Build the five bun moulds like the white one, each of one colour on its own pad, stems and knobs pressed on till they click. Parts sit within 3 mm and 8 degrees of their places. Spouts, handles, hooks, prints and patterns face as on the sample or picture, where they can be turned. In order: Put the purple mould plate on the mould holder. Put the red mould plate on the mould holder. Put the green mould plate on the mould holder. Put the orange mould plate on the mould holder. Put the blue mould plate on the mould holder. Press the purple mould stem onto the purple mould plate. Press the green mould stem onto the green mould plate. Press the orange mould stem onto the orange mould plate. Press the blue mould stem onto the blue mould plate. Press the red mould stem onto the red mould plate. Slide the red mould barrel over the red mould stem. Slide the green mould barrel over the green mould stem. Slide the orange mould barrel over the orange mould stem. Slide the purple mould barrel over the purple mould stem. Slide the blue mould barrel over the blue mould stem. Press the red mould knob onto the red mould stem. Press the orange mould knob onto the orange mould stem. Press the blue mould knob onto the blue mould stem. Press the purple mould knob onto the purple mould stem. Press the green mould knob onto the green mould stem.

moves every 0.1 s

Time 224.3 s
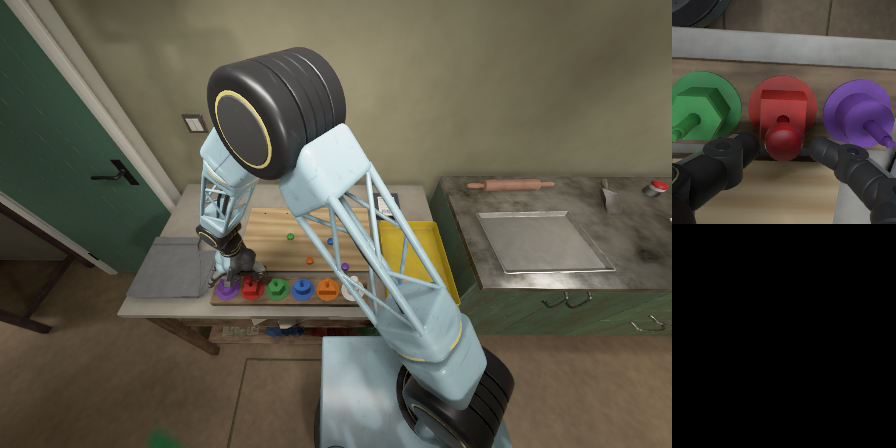C551 R420697353497600500400497502040t500468676i530613666m500531678r470616664e483534321

R507486504i500513490m500503500r500505495
R520486511t500497500r500507494
R533491519r500508493
R542496526
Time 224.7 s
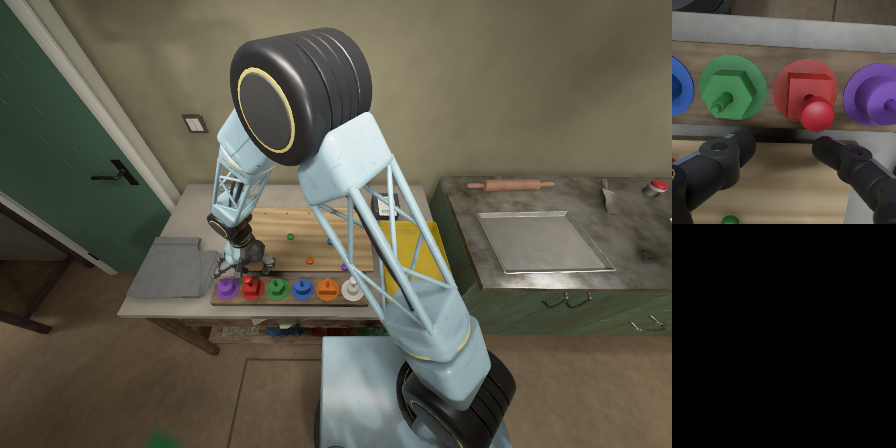C551 R428692358497600501400497502045t500465676i530623658m500533678r470622659e489530321

R545499528i500501499
R546500528
R546500528
R547502527
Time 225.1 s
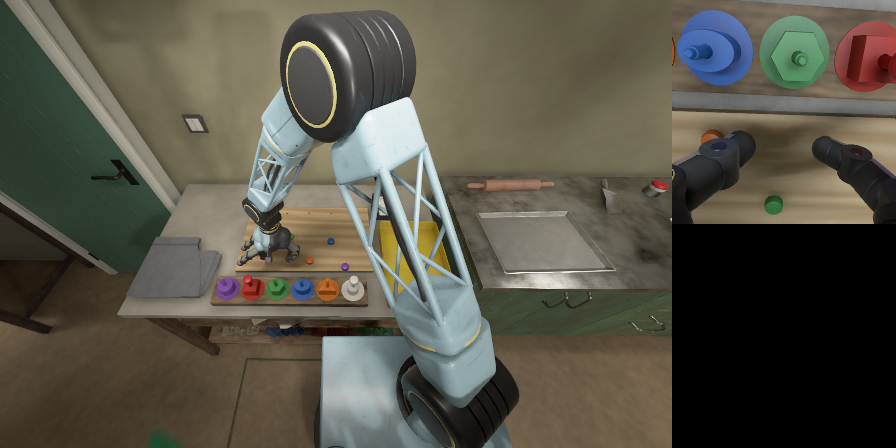C551 R450692370497600500400497502045t500465676i530624657m500533678r470625657e501528328

R546505527500501500500
R544513527e520504519
R541520525500500500500e515510522
R532529520e507516525
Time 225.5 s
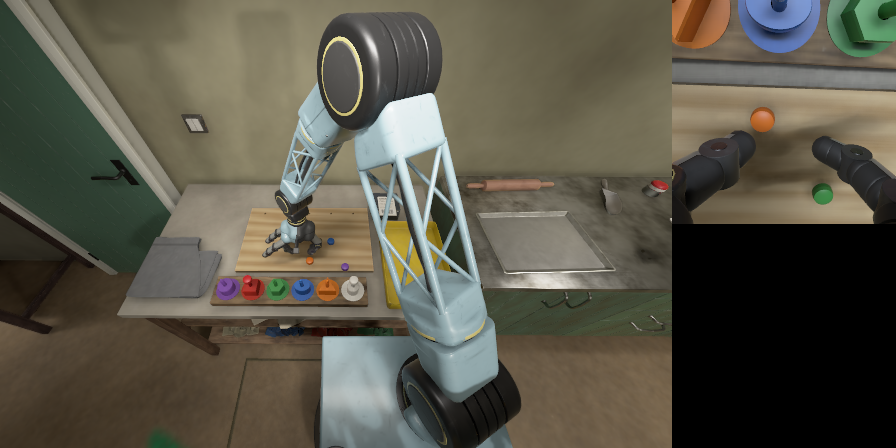C551 R468698381496600500400496502045t500465676i530624657m500533678r470625657e511529336

R522534514500500500500e500521525
R511531506
R504522502
R500510500
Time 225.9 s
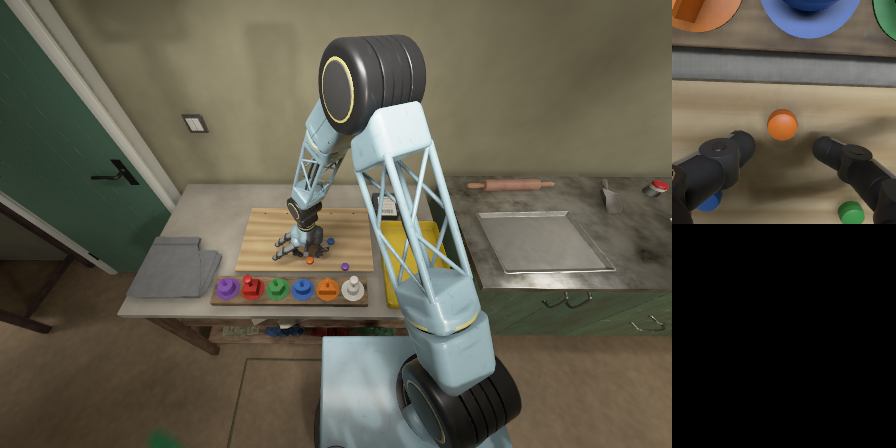C551 R472710384496600500400496502045t500465676i530624657m500533678r470625657e510537344

hold
R500500500
hold
Rt500501500m500499500
R499505499t500502500i500499501m500496500r500499501
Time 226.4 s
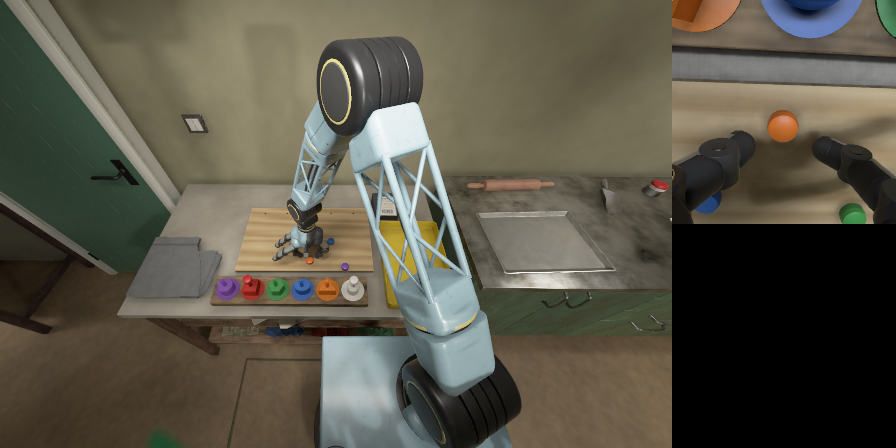C551 R472710384496600500400496502045t500465676i530624657m500533678r470625657e509538345

R499511499t500501500i500501500m500499500r500500501
R499516499t500503500i500500501m500496500r500499501
R500517500t500500501i500500499m500501500r500499500
R500514500t500499500i500499500r500501499
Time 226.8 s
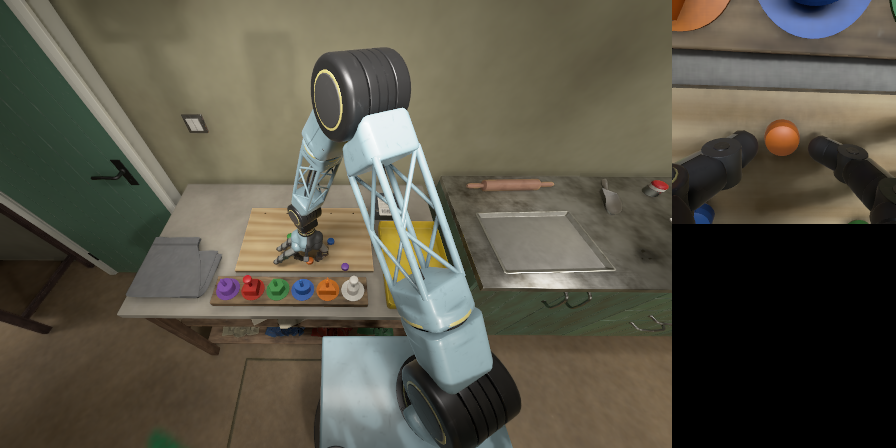C551 R472716383496600500400496502041t500466676i530623658m500531678r470621661e507542348

R500509500t500499500i500501499r500503497
R500505499r500503497
Rr500504496
Rr500503497
Rr500503497
Rt500502500m500499500r500504496
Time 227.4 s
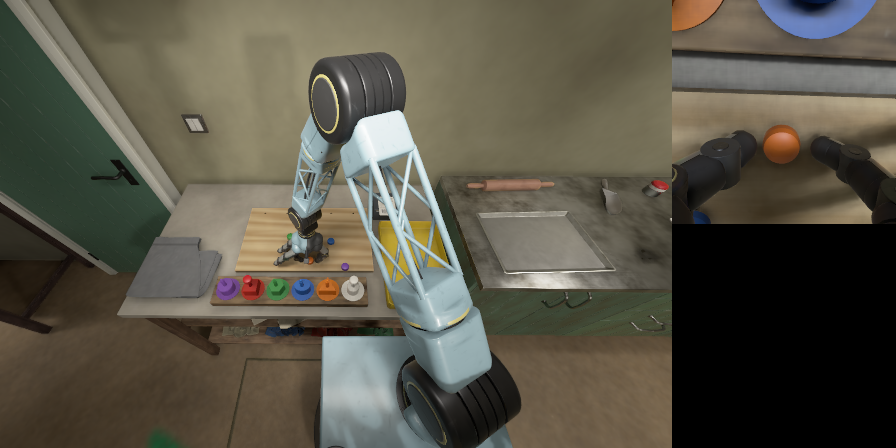C551 R471718383496600500400496502043t500466676i530625657m500532678r470619662e506544349

R500499500500499500500t500505500m500495500
Rt500509500m500492500
Rt500511500m500490500
R501500500500501500500t500502499m500497499
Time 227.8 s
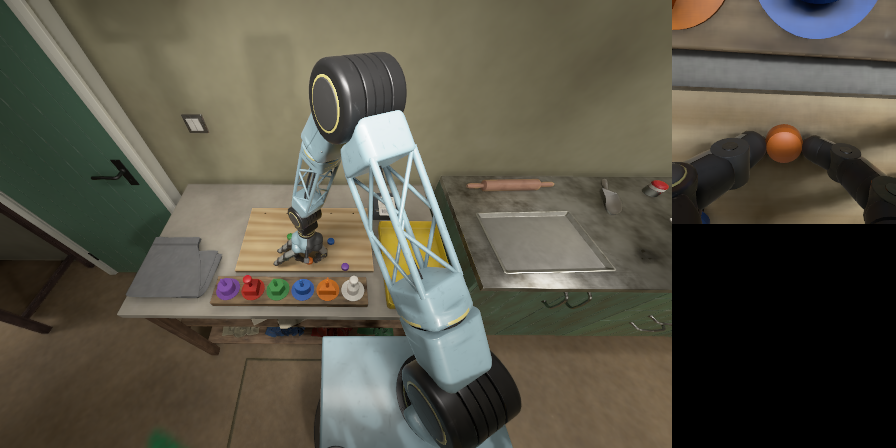C551 R471718383496600500400496502027t500474676i530625657m500524678r470619662e506543349

Rt500509497i500495504m500487496r500503498
Rt500516494i500493506m500475490r500499500
R500500500t500521492i500492506m500469487r500495504
Ri500492506r500492506
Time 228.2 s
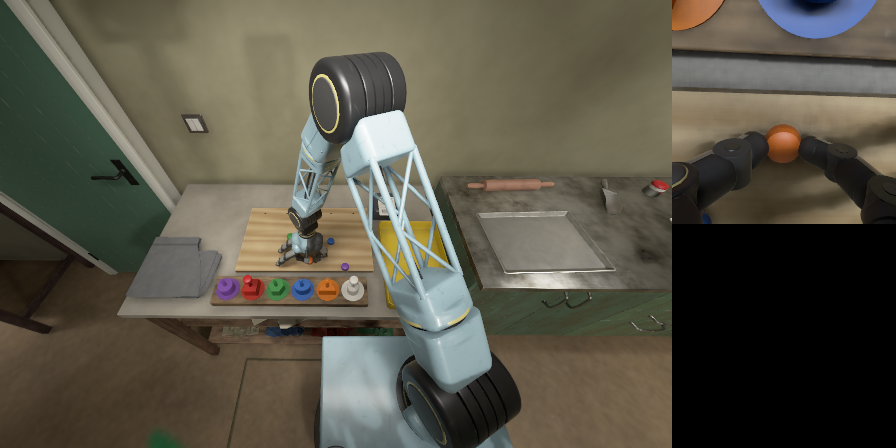C551 R472718383496600500400496502022t500476675i530617663m500521677r470617663e506543349

R500499500t500521492i500492506m500470487r500492506
R500491500i500492505r500492505
R500480499i500492505r500492505
R501465498i500492505r500492505
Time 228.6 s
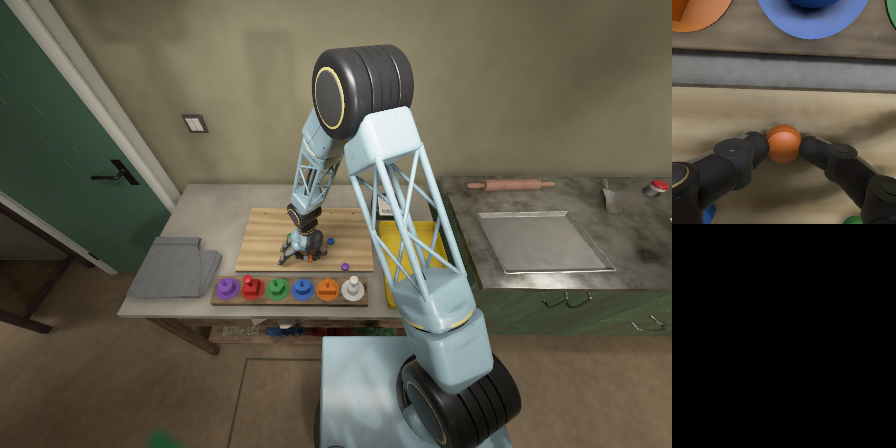C551 R472714383496600500400496502022t500476675i530608669m500521677r470608670e508541347

R503454496i500492505r500492505
R505448492i500492504r500494503
R508447486i500492504
R513452477i500493503r500498501
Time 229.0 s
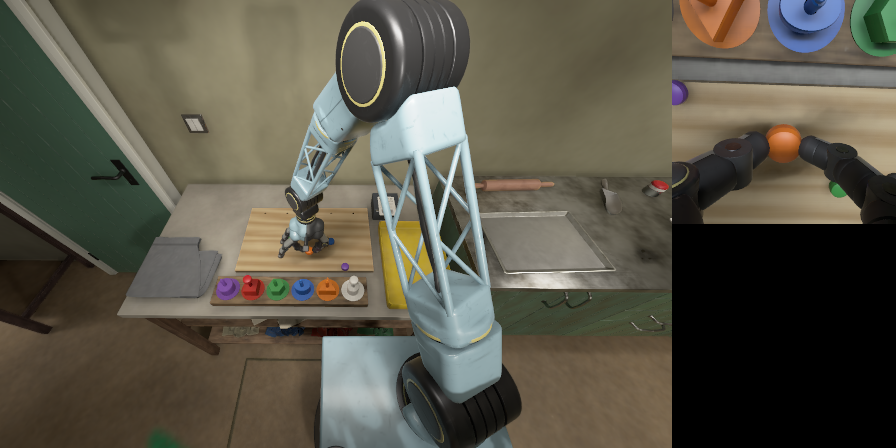C551 R474691379496600501400496502022t500476675i530598675m500521677r470599674e516526334

R519461469r500497501
R524476460
R528490455
R528500454r500498501
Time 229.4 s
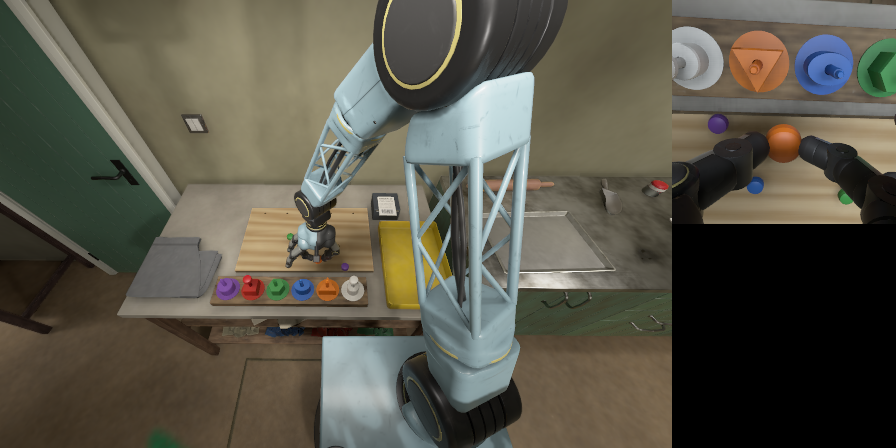C551 R484682362496600501400496502022t500476675i530595676m500521677r470596675e525514318

R525505458
R517510471
R509512485
R503509495
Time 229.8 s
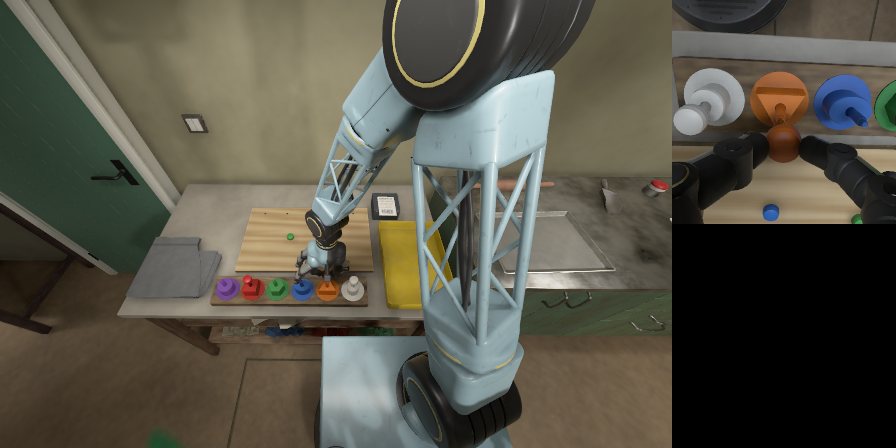C551 R490686351496600500400496502022t500476675i530595676m500521677r470595676e526512314

hold
hold
hold
R500506501
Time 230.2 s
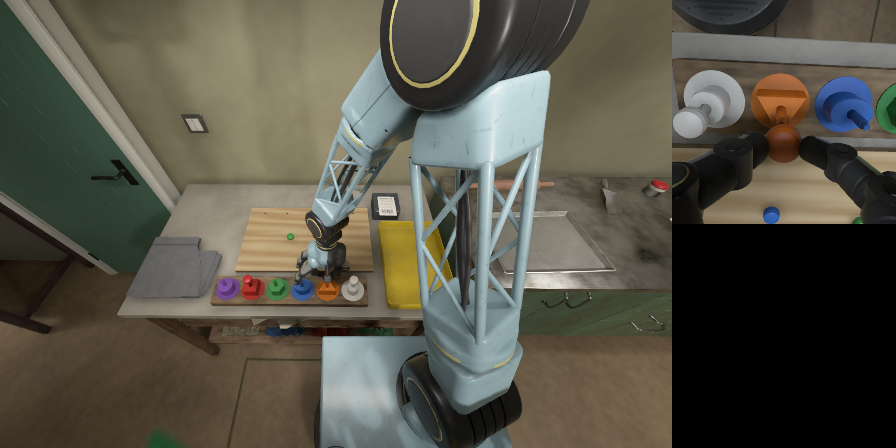C551 R490687351496600500400496502022t500476675i530595676m500521677r470595676e526513315

R501512501
R501517501
R500517500
R500515499
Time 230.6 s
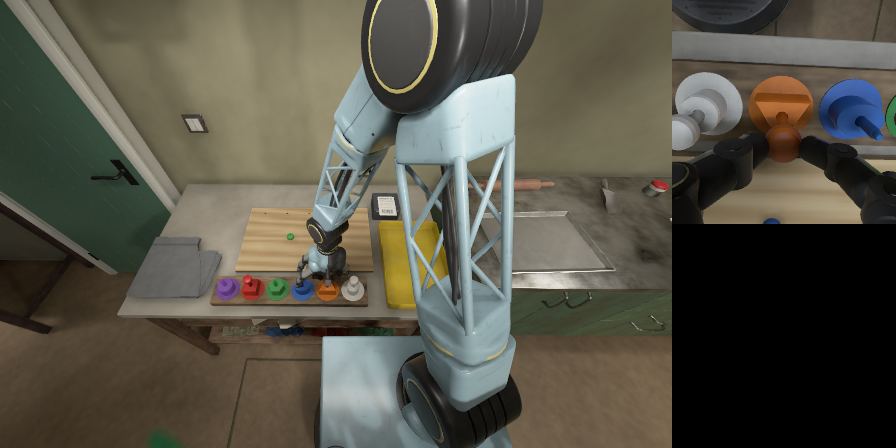C551 R490694351496600500400496502022t500476675i530595676m500521677r470595676e522516321

R501511500
R501508500
R500506500
R500504500
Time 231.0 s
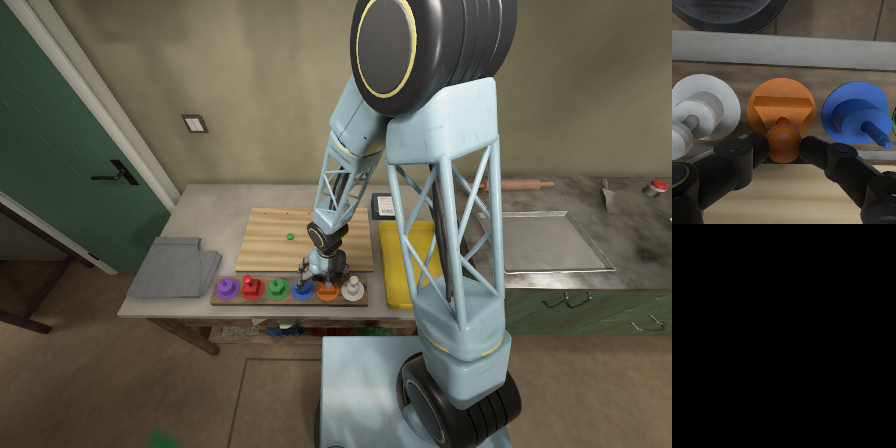C551 R490697351496600500400496502022t500476675i530595676m500521677r470595676e520519324

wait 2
R500502500
R500503500
R500505500
R500508500
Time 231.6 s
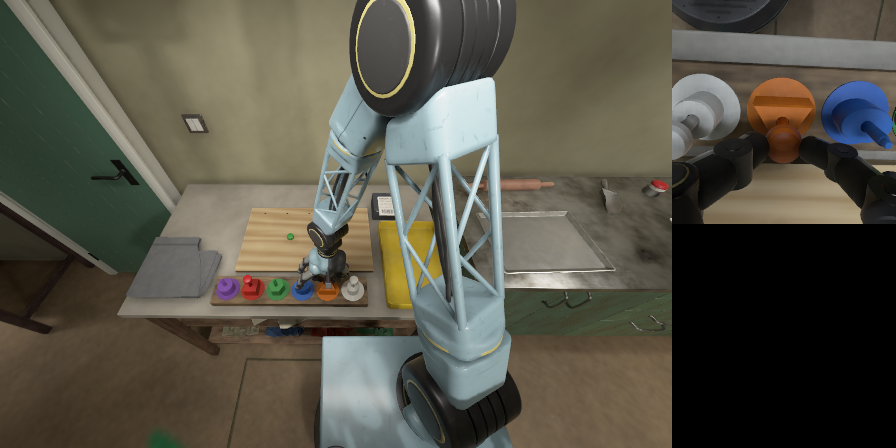C551 R490697351496600500400496502022t500476675i530595676m500522677r470595676e519519324

R501511499
R501514499
R501514499500500499500
hold
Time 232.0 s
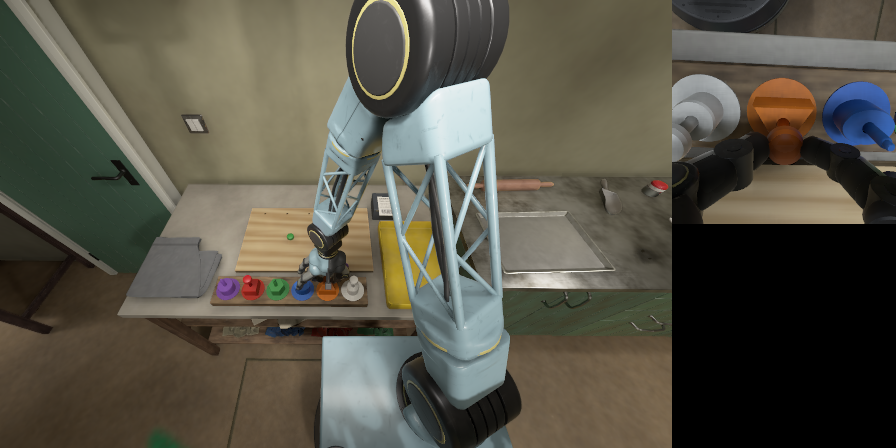C551 R490698351496600501400496502022t500477674i530595676m500523676r470595676e518519325

R500512500
hold
R500511500t500515495m500476491
R500505500t500505499m500491498
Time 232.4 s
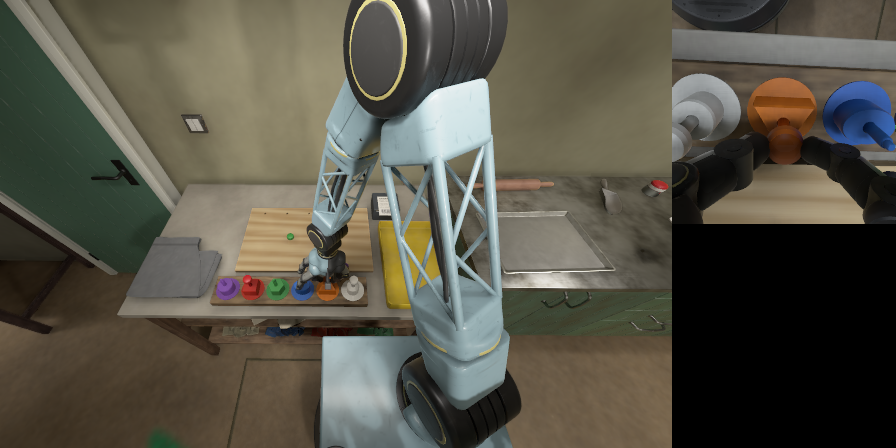C551 R490698351497600501400497502022t500477674i530595676m500523676r470595676e518519325

R500500500t500499500m500500501
R500500500
Rt500499500m500501500
hold
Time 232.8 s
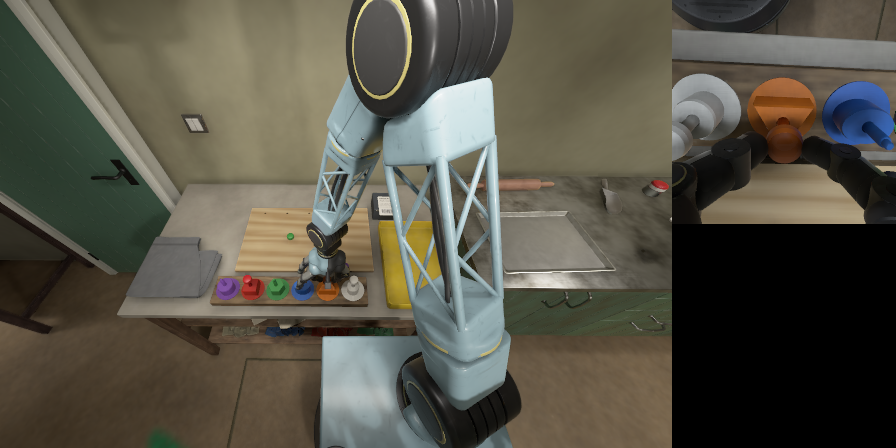C551 R490697351497600500400497502026t500475675i530595676m500524677r470595676e519519324

Rt500497500i500502499m500503500r500502499
Rt500493500i500511495m500506500r500511494
Rt500491501i500516491m500507501r500518490
Rt500494501i500520488m500504501r500519488
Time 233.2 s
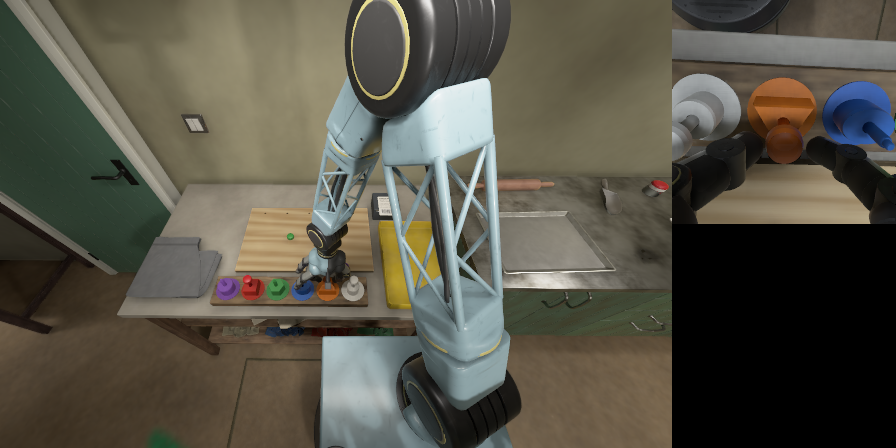C551 R491697351497600500400497502037t500469675i530604671m500530677r470605671e519519324

R500499501i500518488m500502501r500516489
R500493506t500497500i500513491m500502500r500512491
R501488514i500507494m500502500r500508494
R502487529t500498500i500503497r500504496
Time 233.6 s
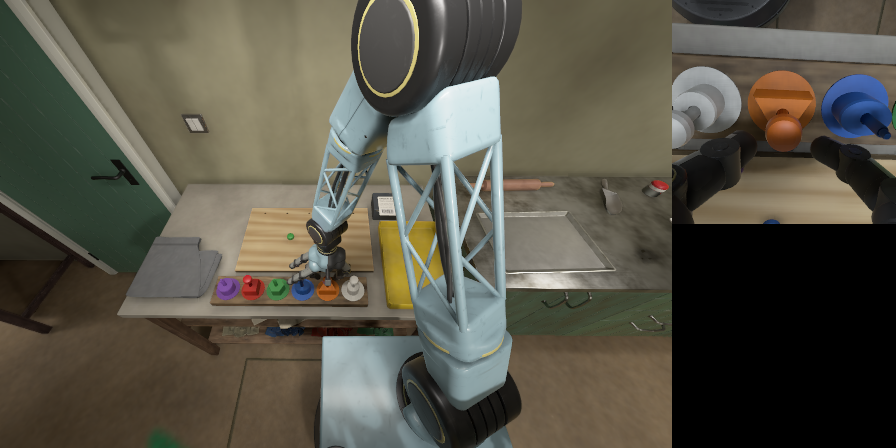C551 R491696353497600500400497502043t500466676i530622659m500532678r470622660e521518323

R502491544i500502498
R502495555r500502498e512510521
R502498558500500501500e510513524
R502500558i500504496
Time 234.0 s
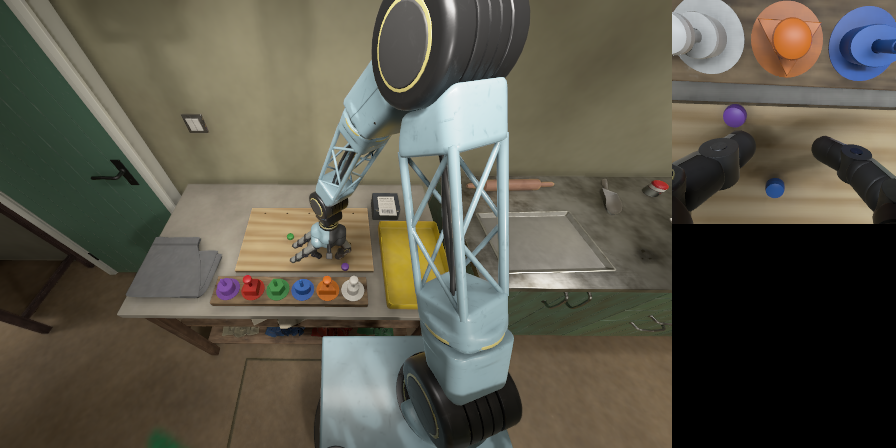C551 R492692372497600500400497502045t500465676i530622660m500533678r470621660e527521330

R502503557
R502509556
R501517553i500504496
R502528544
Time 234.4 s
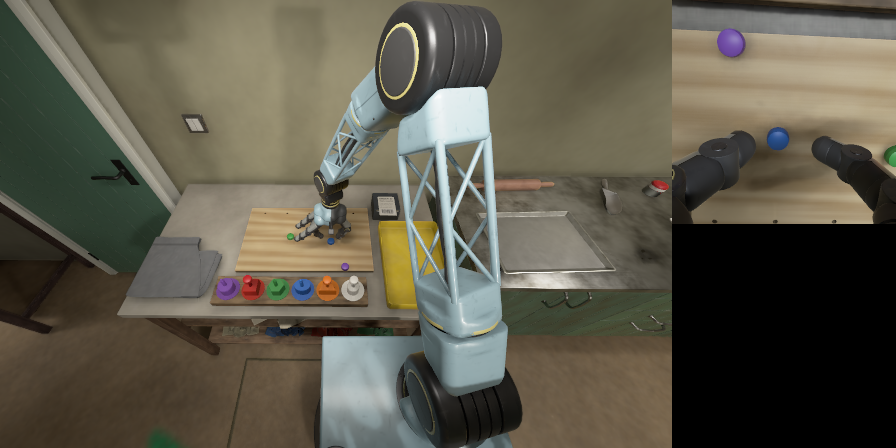C551 R493696398496600500400496502045t500465676i530622660m500533678r470623659e529530344

R501536532
R501533517
R500524506
R500512500
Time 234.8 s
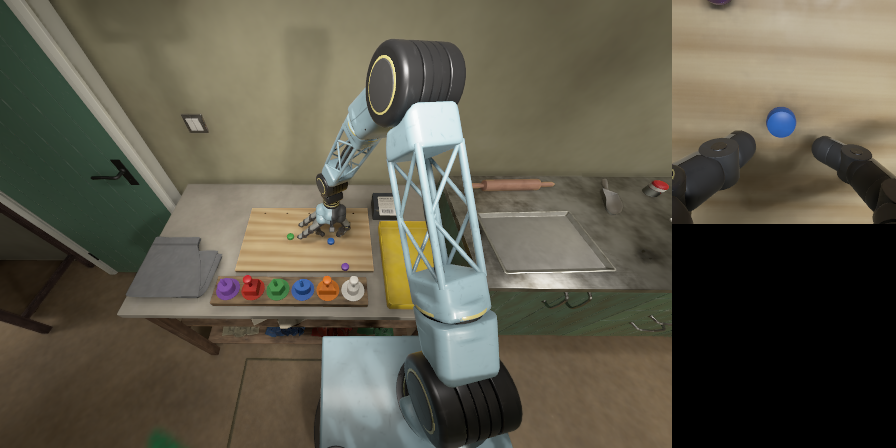C551 R493708407496600500400496502045t500465676i530622660m500533678r470623659e528542354

hold
R500501499
R500500499500500500500
R500501499t500501500i500503497m500499500r500502498
